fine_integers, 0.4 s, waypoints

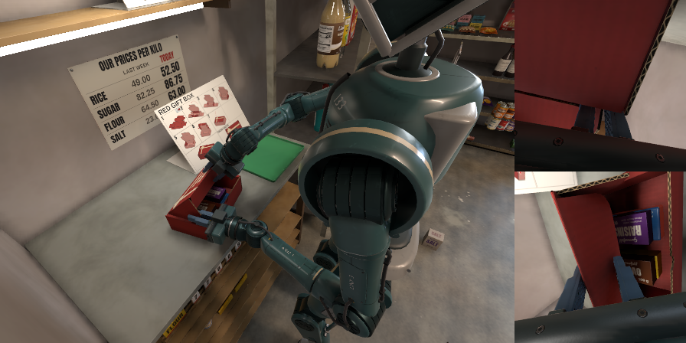R 491 51 157, 65 6 -76, -76 -7 -65, 36. L 472 187 103, 99 12 0, -12 99 -3, 13. Base. Camera 51 514 698, 37 -65 -66, -89 -46 -5
49119,5109,15722,-18853,17124,-6383,3554,47220,18711,10294,-1171,15630,684,1263,0,0,0

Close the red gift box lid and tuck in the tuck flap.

48972,4960,15607,-19004,16979,-6281,3512,42202,19245,10734,-1262,16417,730,2994,-1,-2,1
